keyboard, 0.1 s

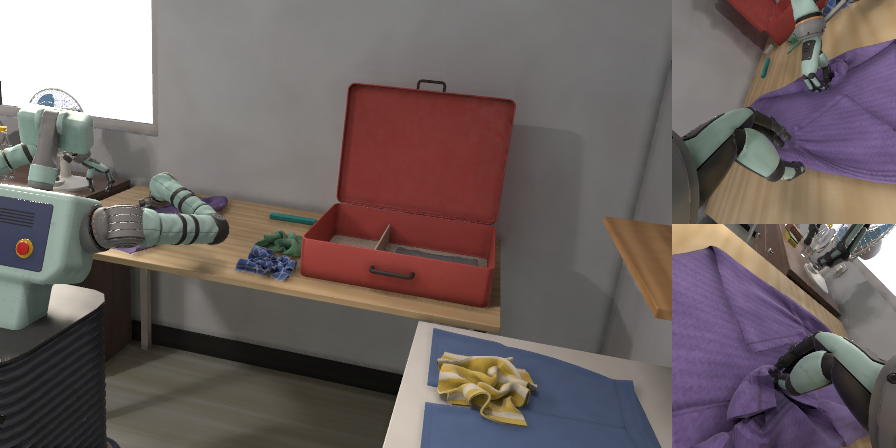R -588 720 2007, 0 100 0, -65 0 76, 0, tips 13 35 103, 18 47 105, 3 48 104. L -774 615 2077, 0 100 0, -93 0 -37, 33, tips 13 -17 105, 18 -62 106, 3 -62 105. Base. Camera 748, 2 31 95, 100 -8 0

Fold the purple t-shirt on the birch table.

R> x1 thumb -1 -7 5 index 0 5 3 middle -1 2 2 L> x1
